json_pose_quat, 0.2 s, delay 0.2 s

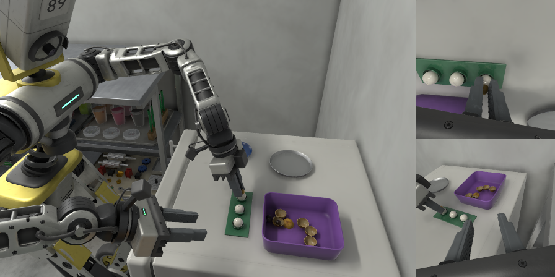R 513 -246 988, 76 49 -43, 57 -82 7, 38. L 560 -23 885, 31 -4 -95, 12 99 0, 10. Base. Camera 651 -635 1467, -22 80 -56, 97 24 -3
{"right": {"position": [0.513, -0.246, 0.988], "rotation": [0.130, -0.800, -0.272, -0.518], "gripper": 0.038}, "left": {"position": [0.560, -0.023, 0.885], "rotation": [0.156, 0.061, 0.986, -0.011], "gripper": 0.010}, "base": [0.000, 0.000, 0.000]}

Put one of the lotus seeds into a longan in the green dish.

{"left": {"position": [0.560, -0.023, 0.884], "gripper": 0.017}}
